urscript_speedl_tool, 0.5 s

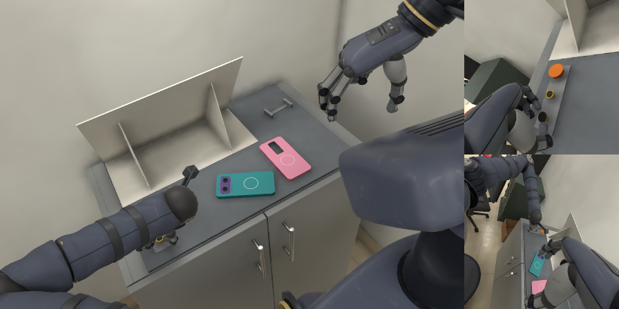R 159 371 431, 1 100 0, -100 1 1, 77, tips 15 1 124, 24 93 125, 6 93 126, -10 40 66, -22 39 59. L -258 718 423, 0 100 0, 96 0 -28, 13, tips 17 -27 106, 17 -67 108, 6 -43 74, -10 -40 66, -22 -39 60. Base. Camera 739, -9 72 69, 99 12 0

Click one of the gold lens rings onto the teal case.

speedl(in_tool([0.000, 0.000, 0.000, 0.00, 0.00, 0.00]), a=5) # right
rq_move(50) # right
set_thumb([0.000, 0.000, 0.000]) # right
set_index([0.000, 0.000, 0.000]) # right
set_middle([0.000, 0.000, 0.000]) # right
set_ring([0.000, 0.000, 0.000]) # right
set_little([0.000, 0.000, 0.000]) # right
speedl(in_tool([0.000, 0.000, 0.001, 0.00, 0.00, 0.00]), a=5) # left
rq_move(241) # left
set_thumb([0.002, -0.010, 0.001]) # left
set_index([0.002, 0.015, 0.000]) # left
set_middle([0.000, 0.000, 0.000]) # left
set_ring([0.000, 0.000, 0.000]) # left
set_little([0.000, 0.000, 0.000]) # left
set_base([0.000, 0.000, 0.000])
